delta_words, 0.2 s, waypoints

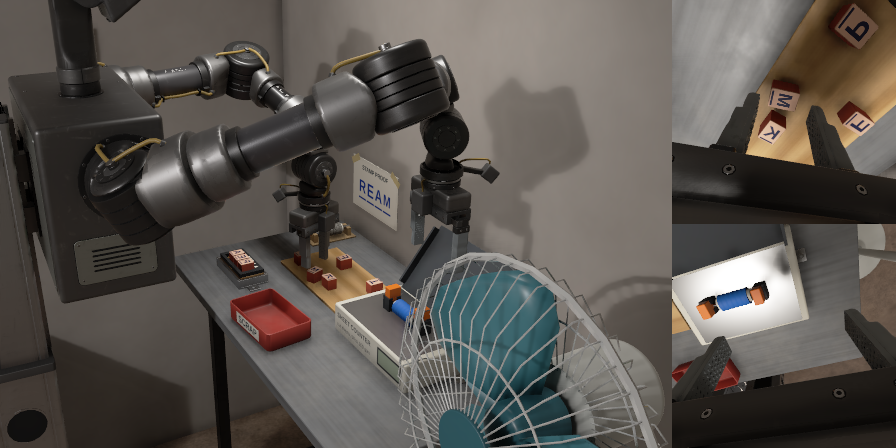R 170 572 1183, 0 100 0, 44 0 -90, 110. L -45 753 1523, 0 100 -1, 65 1 76, 47. Camera 816, 0 40 91, 100 0 0

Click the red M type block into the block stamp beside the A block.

R right 0 L down 19 tipaway 0
